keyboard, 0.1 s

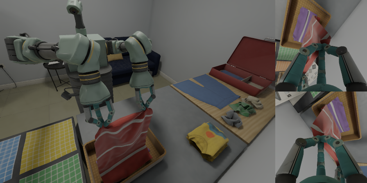R -98 342 251, 18 94 -30, 49 18 86, 0, tips 0 -6 145, 3 3 147, -11 5 146. L 55 341 347, 19 94 -30, 98 -18 7, 0, tips 0 8 146, 5 -1 147, -9 -3 147. Base. Camera 1492, 5 61 79, 100 -8 0

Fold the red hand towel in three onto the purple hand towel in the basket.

R> a2 f3 w3 i1 z40 L> a2 f3 w4 i1 z43
